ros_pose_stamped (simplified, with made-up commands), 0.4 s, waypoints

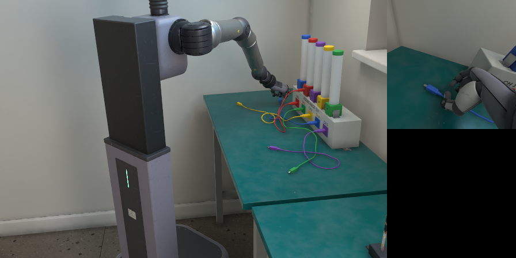R 677 -93 33, 42 29 -86, 56 -83 0, 7, tips 15 26 91, 15 54 92, 5 36 62, -8 34 56. Base. Camera -905 -1135 653, 64 67 -38, 70 -71 -5
pose: {position: {x: 0.6768, y: -0.0928, z: 0.0328}, orientation: {x: -0.922, y: -0.285, z: -0.252, w: 0.078}}
gripper: {position: 0.0069}
thumb: {thumb_x: 0.0148, thumb_y: 0.0256, thumb_z: 0.0906}
index: {index_x: 0.0148, index_y: 0.0537, index_z: 0.0918}
middle: {middle_x: 0.0052, middle_y: 0.0365, middle_z: 0.0623}
ring: {ring_x: -0.0082, ring_y: 0.0337, ring_z: 0.0556}
base: {forward: 0.0000, left: 0.0000, turn_left: 0.000}

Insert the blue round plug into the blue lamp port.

pose: {position: {x: 0.6909, y: -0.0835, z: -0.0026}, orientation: {x: -0.920, y: -0.285, z: -0.256, w: 0.079}}
gripper: {position: 0.0073}
thumb: {thumb_x: 0.0149, thumb_y: 0.0254, thumb_z: 0.0909}
index: {index_x: 0.0147, index_y: 0.0533, index_z: 0.0917}
middle: {middle_x: 0.0052, middle_y: 0.0371, middle_z: 0.0619}
ring: {ring_x: -0.0082, ring_y: 0.0336, ring_z: 0.0551}
base: {forward: 0.0000, left: -0.0001, turn_left: 0.000}
